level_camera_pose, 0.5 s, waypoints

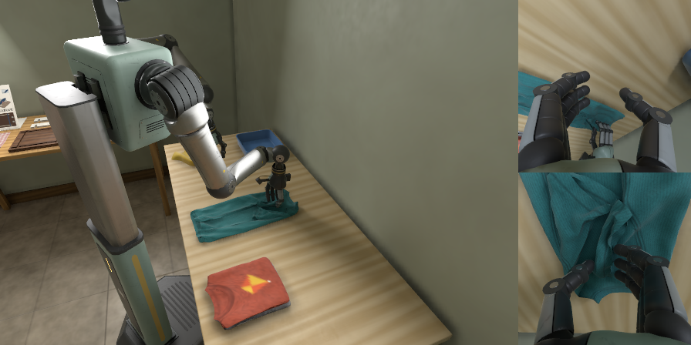R 75 857 1016, -5 100 -6, -34 4 94, 28, tips 0 -24 145, 23 22 147, 0 22 147, -23 22 147. L -188 744 1186, 17 98 3, 56 -12 82, 44, tips 0 32 145, 23 -30 147, 0 -30 147, -23 -30 147. Base. Camera 897, 0 57 82, 100 0 0
R519714504495600494466504594028t500500500i500500500m500500500r500500500 L453686547517598503556488582044t500500500i500500500m500500500r500500500 B500500500

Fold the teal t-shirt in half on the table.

R523714492507597478467523591026t500501500i500499500r500499500 L453686547517598503556488582045r500499500
